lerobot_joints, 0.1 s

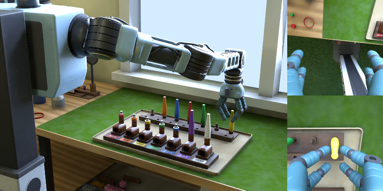R joints 62 47 -63 48 -108 82 -87, 558 -458 866, 0 0 -100, -9 -100 0, 15, tips 19 -16 131, 19 16 131, -19 16 131, -19 -16 130. L joints 94 62 -76 136 -76 101 -14, 323 181 1087, 0 0 -100, 0 -100 0, 112, tips 19 66 131, 19 -66 131, -19 -66 131, -19 66 131. Torso joints 738. Base. Camera -828 -816 1439, 84 43 -33, 46 -89 -1
{"right_j1.pos": 62.0, "right_j2.pos": 46.8, "right_j3.pos": -63.0, "right_j4.pos": 47.8, "right_j5.pos": -107.9, "right_j6.pos": 81.7, "right_j7.pos": -86.9, "right_grip.pos": 14, "right_thumb_x.pos": 18.7, "right_thumb_y.pos": -15.6, "right_thumb_z.pos": 130.7, "right_index_x.pos": 18.6, "right_index_y.pos": 16.0, "right_index_z.pos": 130.5, "right_middle_x.pos": -18.6, "right_middle_y.pos": 15.9, "right_middle_z.pos": 130.8, "right_ring_x.pos": -18.6, "right_ring_y.pos": -16.2, "right_ring_z.pos": 130.4, "left_j1.pos": 94.3, "left_j2.pos": 61.6, "left_j3.pos": -75.9, "left_j4.pos": 136.4, "left_j5.pos": -75.5, "left_j6.pos": 100.7, "left_j7.pos": -13.5, "left_grip.pos": 100, "left_thumb_x.pos": 18.6, "left_thumb_y.pos": 66.1, "left_thumb_z.pos": 131.0, "left_index_x.pos": 18.6, "left_index_y.pos": -66.1, "left_index_z.pos": 131.1, "left_middle_x.pos": -18.6, "left_middle_y.pos": -66.1, "left_middle_z.pos": 131.1, "left_ring_x.pos": -18.6, "left_ring_y.pos": 66.1, "left_ring_z.pos": 131.0, "t1.pos": 738.2, "forward.pos": 0.0, "left.pos": 0.0, "turn_left.pos": 0.0}

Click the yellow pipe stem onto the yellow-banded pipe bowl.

{"right_j1.pos": 61.8, "right_j2.pos": 46.4, "right_j3.pos": -63.1, "right_j4.pos": 47.0, "right_j5.pos": -108.0, "right_j6.pos": 81.1, "right_j7.pos": -87.2, "right_grip.pos": 6, "right_thumb_x.pos": 18.7, "right_thumb_y.pos": -11.7, "right_thumb_z.pos": 130.3, "right_index_x.pos": 18.6, "right_index_y.pos": 11.4, "right_index_z.pos": 131.0, "right_middle_x.pos": -18.6, "right_middle_y.pos": 11.0, "right_middle_z.pos": 131.3, "right_ring_x.pos": -18.6, "right_ring_y.pos": -12.6, "right_ring_z.pos": 131.0, "left_j1.pos": 94.3, "left_j2.pos": 61.5, "left_j3.pos": -76.0, "left_j4.pos": 136.4, "left_j5.pos": -75.5, "left_j6.pos": 100.7, "left_j7.pos": -13.5, "left_grip.pos": 100, "left_thumb_x.pos": 18.6, "left_thumb_y.pos": 66.1, "left_thumb_z.pos": 131.0, "left_index_x.pos": 18.6, "left_index_y.pos": -66.1, "left_index_z.pos": 131.1, "left_middle_x.pos": -18.6, "left_middle_y.pos": -66.1, "left_middle_z.pos": 131.1, "left_ring_x.pos": -18.6, "left_ring_y.pos": 66.1, "left_ring_z.pos": 131.0, "t1.pos": 738.2, "forward.pos": 0.0, "left.pos": 0.0, "turn_left.pos": 0.0}
